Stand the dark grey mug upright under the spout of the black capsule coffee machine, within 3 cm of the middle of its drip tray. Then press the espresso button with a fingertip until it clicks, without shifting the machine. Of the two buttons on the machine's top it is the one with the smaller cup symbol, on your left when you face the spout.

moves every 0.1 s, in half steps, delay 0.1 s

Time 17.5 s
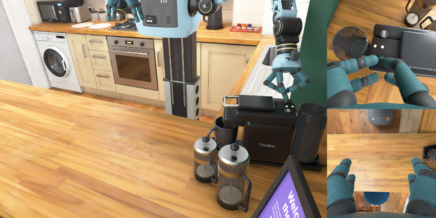C531 R461548503500600500589500454112t519434631i519566631m481566631r481434631e414507563 L593604430491585448401499515000t501500632i519487606m481488605r481513606e597513522

L489416526t500499500e485454537
L487424534
L490446529
L494470517
hold
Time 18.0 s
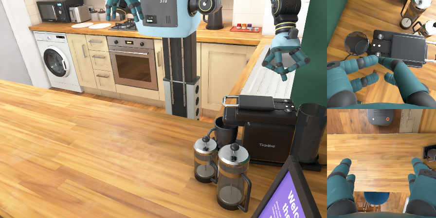C531 R460548504500600500589500454112t519434631i519566631m481566631r481434631e414507563 L591589435491585448401499515000t501500633i519487606m481488605r481513606e594504530

hold
hold
hold
hold
hold
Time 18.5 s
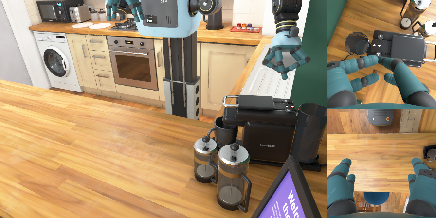C531 R461548503500600500589500454112t519434631i519566631m481566631r481434631e414507563 L591589435491585448401499515000t501500633i519487606m481488605r481513606e594504531

L497496505
hold
hold
L498498503
hold
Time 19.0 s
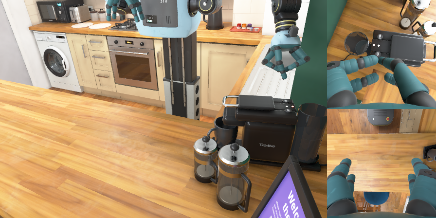C531 R461548503500600500589500454112t519434631i519566631m481566631r481434631e414507563 L591589435491585448401499515000t501500633i519487606m481488605r481513606e594504531

hold
hold
L498498503
hold
hold
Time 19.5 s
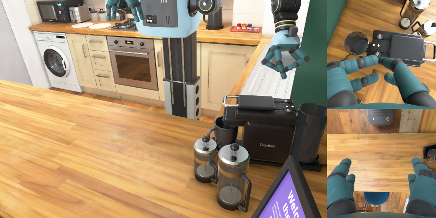C531 R460548503500600500589500454112t519434631i519566631m481566631r481434631e414507563 L590589435491585448401499515000t501500633i519487606m481488605r481513606e594504531

hold
hold
hold
hold
hold
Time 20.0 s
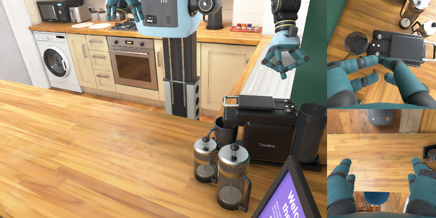C531 R460548503500600500589500454112t519434631i519566631m481566631r481434631e414507563 L590589435491585448401499515000t501500633i519487606m481488605r481513606e594504531

hold
hold
hold
hold
hold
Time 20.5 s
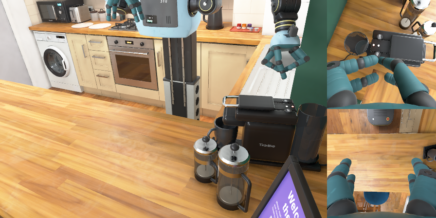C531 R460548503500600500589500454112t519434631i519566631m481566631r481434631e414507563 L590589435491585448401499515000t501500633i519487606m481488605r481513606e594504531

done
